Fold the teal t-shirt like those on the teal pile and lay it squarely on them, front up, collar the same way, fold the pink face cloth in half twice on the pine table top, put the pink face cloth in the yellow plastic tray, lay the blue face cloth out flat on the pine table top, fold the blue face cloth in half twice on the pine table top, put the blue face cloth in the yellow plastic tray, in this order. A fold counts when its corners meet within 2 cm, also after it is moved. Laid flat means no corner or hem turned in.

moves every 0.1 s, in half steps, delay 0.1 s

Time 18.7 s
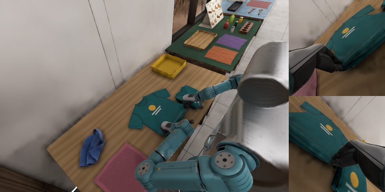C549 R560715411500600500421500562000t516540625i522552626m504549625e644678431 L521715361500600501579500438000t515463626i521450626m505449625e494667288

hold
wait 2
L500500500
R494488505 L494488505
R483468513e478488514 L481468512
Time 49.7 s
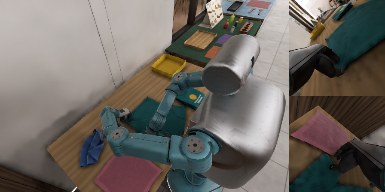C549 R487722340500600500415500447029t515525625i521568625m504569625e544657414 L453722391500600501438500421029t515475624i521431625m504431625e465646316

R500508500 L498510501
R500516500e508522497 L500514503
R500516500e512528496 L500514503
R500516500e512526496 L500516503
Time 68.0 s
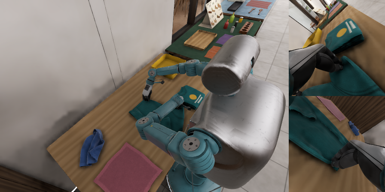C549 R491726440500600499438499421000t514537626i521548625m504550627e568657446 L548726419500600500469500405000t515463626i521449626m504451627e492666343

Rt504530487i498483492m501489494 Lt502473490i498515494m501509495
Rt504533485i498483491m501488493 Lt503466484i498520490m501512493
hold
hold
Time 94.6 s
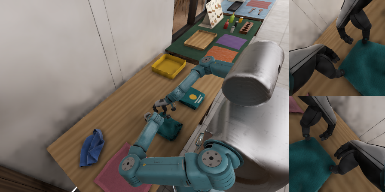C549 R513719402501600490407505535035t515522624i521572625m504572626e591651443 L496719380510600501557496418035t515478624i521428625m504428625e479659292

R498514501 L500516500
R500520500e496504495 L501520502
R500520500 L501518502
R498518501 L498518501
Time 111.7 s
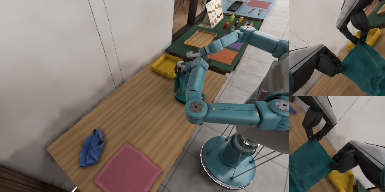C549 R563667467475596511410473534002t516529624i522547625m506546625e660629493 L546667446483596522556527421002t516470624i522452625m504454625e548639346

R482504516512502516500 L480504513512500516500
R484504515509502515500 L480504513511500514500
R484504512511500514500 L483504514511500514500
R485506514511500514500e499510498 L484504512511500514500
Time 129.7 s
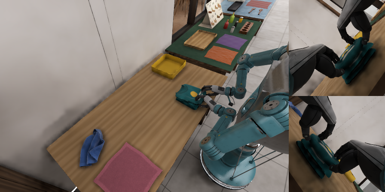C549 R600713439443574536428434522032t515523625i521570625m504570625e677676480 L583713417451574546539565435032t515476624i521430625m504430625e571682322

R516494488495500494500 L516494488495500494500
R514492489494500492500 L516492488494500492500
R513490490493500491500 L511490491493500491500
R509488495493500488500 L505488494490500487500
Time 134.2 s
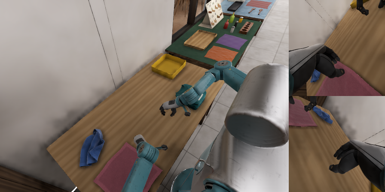C549 R522699383497600503404497527032t515523625i521570625m504570625e605646422 L481699330497600502551504414032t515476624i521430625m504430625e470654238

B503516500
B501508499
hold
hold
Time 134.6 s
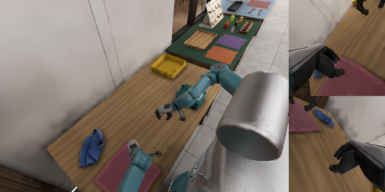C549 R516699377497600503404497527032t515523625i521570625m504570625e599646416 L475699324497600502551504414032t515476624i521430625m504430625e464654233

hold
hold
hold
hold
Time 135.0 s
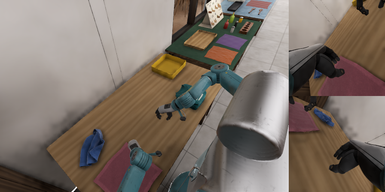C549 R517699378497600503404497527032t515523625i521570625m504570625e599646416 L476699324497600502551504414032t515476624i521430625m504430625e464654233

R500502500 L500502500
R500514500e507546492 L500514500e510538500
R500530500e512594486 L500530500e517580499
R500546500e511616481 L500544500e520600502
R498548501500500500500e507612479 L498548501e520598502
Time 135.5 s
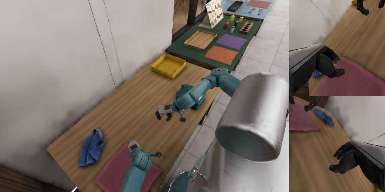C549 R517702377497600502404497527032t515523625i521570625m504570625e600656415 L476702324497600502551503414032t515476624i521430625m504430625e466662232

R498542501e504604479 L498544501500500500500e519590505
R500530500e503590478 L500530500e519578508
Re502566476 Le519556508
hold
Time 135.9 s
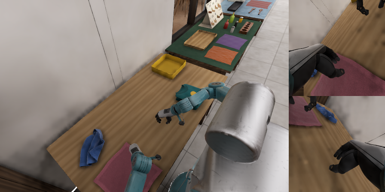C549 R517711378498600502404497527032t515523625i521570625m504570625e601678410 L475711324498600502551503414032t515476624i521430625m504430625e470681233

hold
hold
hold
R495500474500484500500t500501500i500499500m500498500 L490502513500514500500t500499500i500501500m500501500
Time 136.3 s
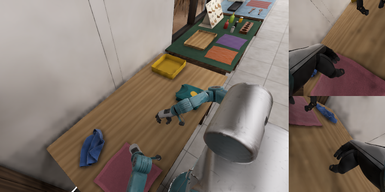C549 R517711377497600502404497527032t515523625i521570625m504570625e601682409 L475711324497600502551503414032t515476624i521430625m504430625e472684234

R488500449499468498500 L478502524497528500500t500497499
R485502438500462497500m500499500 L471502528497532500500t500493499i500503500m500502500
R486502440500462497500 L471502528499532498500t500499500i500499500m500499500
R486504440499464498500 L472504526499532498500t500497500i500501500m500501500
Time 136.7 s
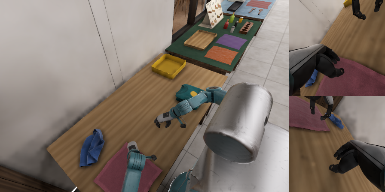C549 R515711369498600502400498509030t515524625i521569625m504569625e597682408 L472712328498600501536502407028t515474624i521431625m504431625e469682235

R487504441499466498500 L477504526499530498500t500503500i500500501
R489504443499466498500 L478504524499528498500t500503500m500501500
R489504443497468500500 L477504523500526500500
R489504443499472498500 L479506522500526500500
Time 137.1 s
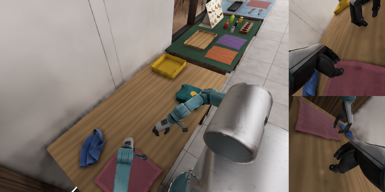C549 R512712356499600501401499483030t515524625i521569625m504569625e590684406 L466712334499600500514500401028t515474624i521431626m504431625e467679239

R490504445499474498500 L482506519499526498500
R490506445499476498500 L483506518500524500500i500500499
R490506447498480501500 L485508517500522500500
R490506447500482500500 L487508515500520500500
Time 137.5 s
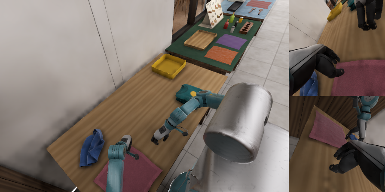C549 R510713344500600500407500464030t515524625i521569625m504569625e582685402 L462713338500600500496500400029t515475624i521432626m504431625e465678244

R491508449500482500500 L488508514500518500500
R492508448500482500500 L488508514500518500500
R494508449500484500500 L490510513500518500500
R492510451500484500500 L490510513500518500500
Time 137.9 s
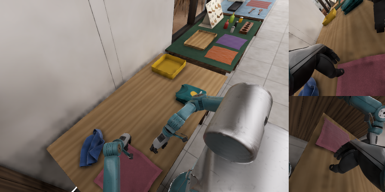C549 R508715333500600501413500451030t515524625i521569625m504569625e575687397 L459715341500600500481500402029t515475624i521431625m504431625e464677249

R492512451498486501500 L491510512500518500500
R495514451498486501500 L491512512500516500500
R495514451499488498500 L493514511500514500500
R494514454499490498500 L495514509500514500500
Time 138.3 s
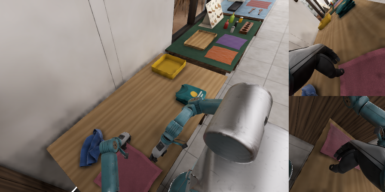C549 R506717322499600500419500442030t515524625i521569625m504569625e569689391 L458717344500600500468500405029t515475624i521431625m504431625e464677253

R494514454500490500500 L495514509500514500500
R496516455500492500500 L495514506500512500500
R495514458 L498514507500510500500
R498510474498498501500
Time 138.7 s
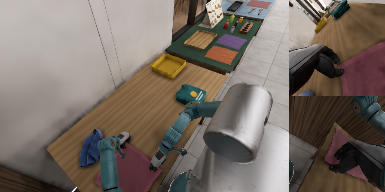C549 R505721312500600500423500436030t515524625i521569625m504569625e564691385 L456720346500600500459500409029t515475624i521431625m504431625e465677258

R498504491
L500500500
hold
L500502500
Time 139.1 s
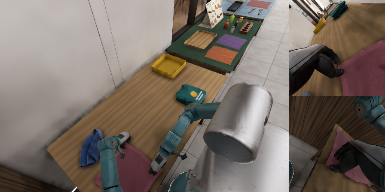C549 R505722309500600500423500436030t515524625i521569625m504569625e563692382 L456722346500600500457500410029t515475624i521431625m504431625e465678259

R500506500 L500508500
R500514500 L501514502
R500518500 L501518502
R500518500 L502516503
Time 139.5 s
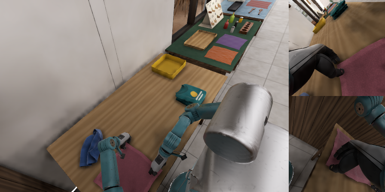C549 R505724309500600500423500436030t515524625i521569625m504569625e564692382 L456724346500600500457500410029t515475624i521431625m504431625e465678259

R500516500 L500516503
R500516500 L500516503
hold
Ri501500500 Li500499500
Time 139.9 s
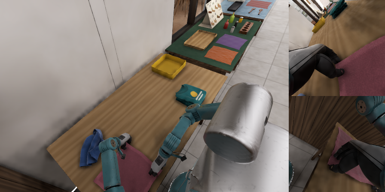C549 R505727308499600499423499436029t515524625i521569625m504569625e565694382 L456726347500600500457500410030t516476624i521431625m504431625e466679260

R500506500502500499500 L500506500t500496500i500502500m500501500
Lt500492499i500504499m500502499
Rt500505499i500498500m500498500 Lt500489498i500506499m500503499
Rt500507499i500496500m500496500 Lt501481495i500511497m500506498
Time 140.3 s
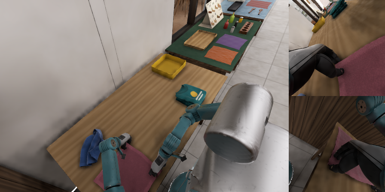C549 R505727308499600500423499436029t515524625i521568625m504568625e565694382 L456726347500600500457500410025t515473624i521434624m504433624e466679260

R501504502m500496500 Lt502476492i499515496m500508498
Rt500504500i500496500m500496500 Lt502480493i499513496m500508498
Rt500503500i500496500m500496500 L500502500t501486495i499509497m500506499
Rt500503500i500496500m500495500 Lt501486494i500511496m500505499
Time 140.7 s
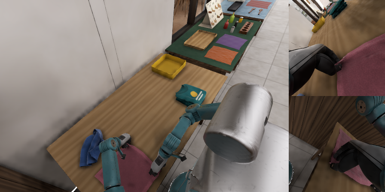C549 R504727308499600500423499436019t515531624i521565625m504564625e565694382 L457727347500600500457500410002t517458620i520442623m504441623e466680260

Rt500504500i500495500m500495500 Lt501485494i500512496m500505499
Ri500495500m500495500 Li500513496m500506499
Rt500504500i500495500m500495500 Lt501484493i499514495
Rt500504500i500495500m500495500 Lt501483493m500506498
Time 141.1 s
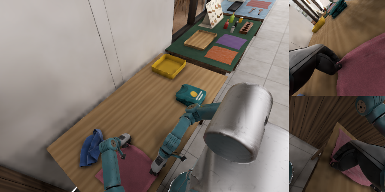C549 R504727309499600500423499436010t515534624i521560625m504559625e565694382 L457727347500600500457500410000t517458621i521442624m504443623e466680260

Rt500504500i500495500m500495500 Lt501482492i499515494m500506498
Rt500504500i500494500m500494500
Rt500505500i500494500m500494500 Lt502482492m501506498
Rt500505500i500493499m500494499 Li501516494
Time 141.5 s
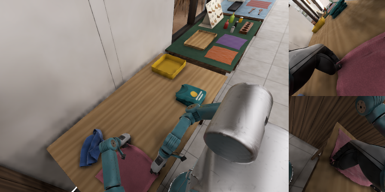C549 R504726309499600500423499436002t515537625i521555626m504554626e565694382 L457727347500600500457500410000t516458621i519443624m504444624e466680260

Rt500507499i500492498m500498499 Lt502481492
Rt501510497m500495498 Lm500507498
Rt502521492i499486494m500491496 Lt501480491i498516493m500507497
Rt503530486i497480490m501488494 Li498517493
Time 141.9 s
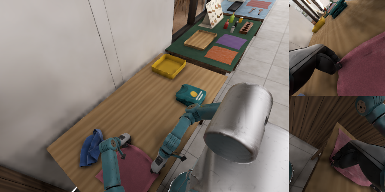C549 R504726309499600500423499436000t515538626i522553626m504553626e565693382 L456727347500600500457500410000t518458622i522443624m504445624e466680260

Rt504532485i497479490m501488494 Lt501480491
Lm500506497
hold
Lt501479490m500507497
hold
L500504500i498518493
R504500505 L502498503
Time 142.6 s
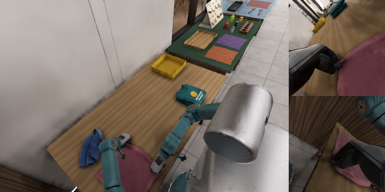C549 R505726308499600500424500436000t514539625i521550625m503552626e565693382 L457727347500600500457500410000t518458622i522443625m503447624e466680260

R505494509 L504492505
R506488511 L506488508t501478490i499518492m501506497
R505486509 L506484508
R505484509 L508484507
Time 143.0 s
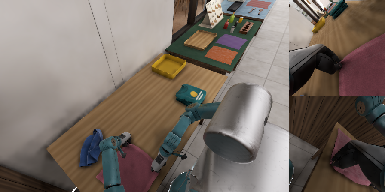C549 R506725310500600500423500436000t514539625i521549625m503552626e565693383 L458725348500600500457500410000t518458622i522443625m504447624e466679260

R505484509 L505486506
L504490505
R501498502
hold
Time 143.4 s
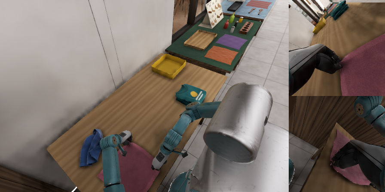C549 R506722312500600500423500436000t514540625i521549625m503552626e565692385 L459722349500600500457500410000t518458623i522443625m504447624e466678261

hold
hold
R509500515 L509502515
R519500531 L518502529
R524500537 L524500537
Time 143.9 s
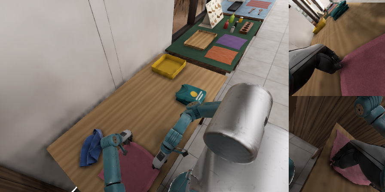C549 R508722314500600500423500436000t514540625i521549625m503552626e566692386 L460722351500600500457500410000t518458623i522443625m504447624e466678262

R523500536 L523500536
R523500536 L521500534
R523500536e531488534 L521500534
R523500536 L523498536
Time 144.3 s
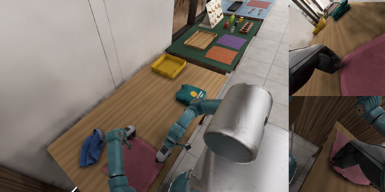C549 R513722321500600500423500436000t514540625i521549625m503552626e573691392 L465722359500600500457500410000t518458623i522443625m504447624e468679269

R523500536 L521500534
R523502533 L523500533501500502500
R523500533 L523500533
R521500534 L523500533
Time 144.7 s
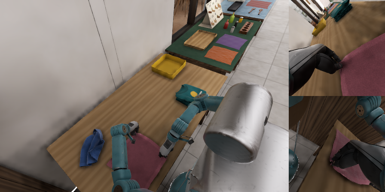C549 R518722329500600500423500436000t514540625i521549625m503552626e580689398 L469722366500600500457500410000t518458623i522443625m504447624e470678275

R521500534 L521500534
R523502533 L521500534
R523500533 L523500533
R520500532 L522500531
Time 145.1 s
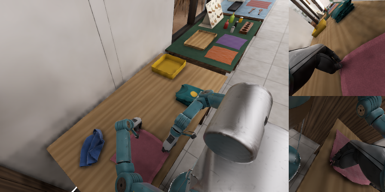C549 R522722336500600500423500436000t514540625i521549625m503552626e588686403 L474722373500600500457500410000t518458623i522443625m504447624e473678282

R522500531 L522500531
R522502531 L522500531
R522502531 L523500533
R522502531 L520500532
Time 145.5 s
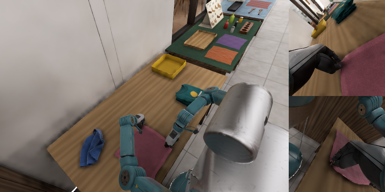C549 R527722343500600500423500436000t514540625i521549625m503552626e596683407 L479722380500600500457500410000t518458623i522443625m504447624e476677289

R522500531 L522502531
R522500531 L522502531e515486529
R520502530 L522500531
R520502530 L520500530
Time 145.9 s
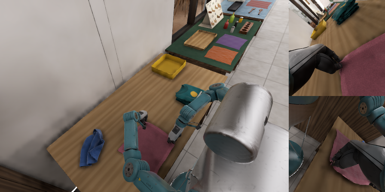C549 R532722350500600500423500436000t514540625i521549625m503552626e604679411 L483723387500600500457500410000t518458623i522443625m504447624e480675295

R520500530 L520500530e515478529
R522500531 L522500531e513472530
R519502528 L519500528e515476529
R511502517 L513502517e511488517
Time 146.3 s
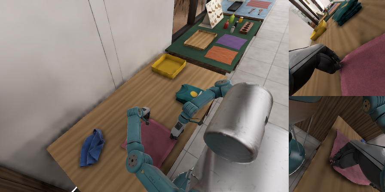C549 R536723356500600500423500436000t514540625i521549625m503552626e612674413 L488723394500600500457500410000t518458623i522443625m504447624e483670302

hold
hold
R500500500
hold
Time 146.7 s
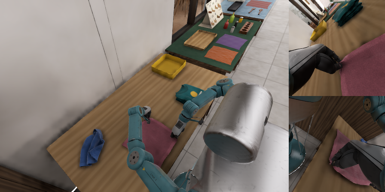C549 R537723357500600500423500436000t514540625i521549625m503552626e614672413 L489723395500600500457500410000t518458623i522443625m504447624e485669304

R500498500
R499492498 L498494497
R498488497500498500500 L496486495500502500500
R495484494 L495482494e485484494
R494482492500498500500 L495482494500502500500e482480493
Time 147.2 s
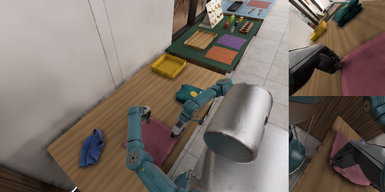C549 R537721357500600500424500435000t514540625i521549625m503552626e614672413 L489721394500600500456500410000t518458623i522443625m504447624e484668303

R495480491500498500500 L494480492500502500500e481484492
R494478489500498500500 L493480491e483488491
R490476487500498500500 L490476487499504498500e481488489
R489478486500496500500 L489476486e483490488
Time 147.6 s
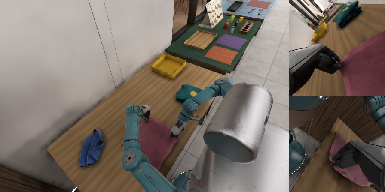C549 R535716355500600500425500434000t514540625i521549625m503552626e611672414 L487717393500600500455500411000t518458623i522443625m504447624e480665302

R488478484500496500500 L488476484500504500500e483492485
R487476483500496500500 L487476483500504500500e482490483
R484476479500494500500 L484478479500506500500
R483478478500494500500 L481480479500506500500
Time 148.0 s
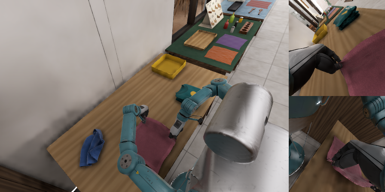C549 R533711351500600500427500432000t514540625i521549625m503552626e605672414 L485711389500600500452500412000t518458623i522443625m504447624e476663299

R480478475500494500500 L482478476500506500500
R481480472500494500500 L479480473500506500500
R480482470500494500500 L478482472500508500500
R477486470500492500500 L477484470499508498500
